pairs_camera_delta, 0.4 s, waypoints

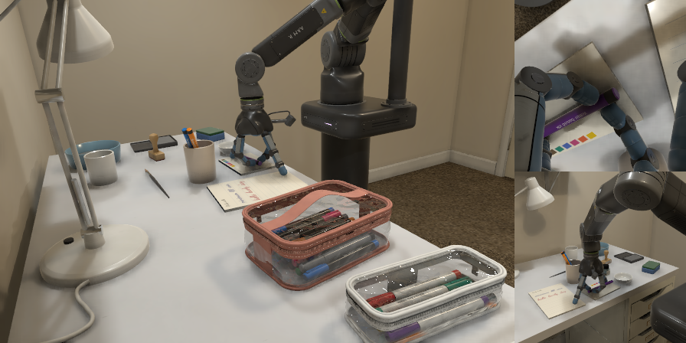R -2 -18 975, 6 94 34, -76 27 -59, 9, tips 0 -13 132, 103 0 139, 0 12 131, -103 0 138. Camera 329, -6 -94 -34

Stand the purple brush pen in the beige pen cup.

position x=-4 y=-61 z=-22 rotation rx=-3.4 ry=-1.0 rz=+3.4 grip=-9 thumb thumb_x=+0 thumb_y=+3 thumb_z=-2 index index_x=-2 index_y=+0 index_z=+1 middle middle_x=+0 middle_y=-4 middle_z=-3 ring ring_x=+9 ring_y=+0 ring_z=+5
